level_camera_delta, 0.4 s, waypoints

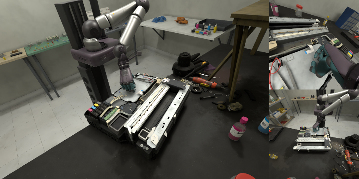R -55 501 614, 24 97 -4, -2 -4 -100, 5, tips 18 33 106, 18 61 108, 7 43 74, -10 40 66, -22 39 60. Base. Camera 583, -7 63 78, 99 11 0

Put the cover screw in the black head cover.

R500502500500500500495t499504501i500495500m500500500r500500500l500500500 B499500500
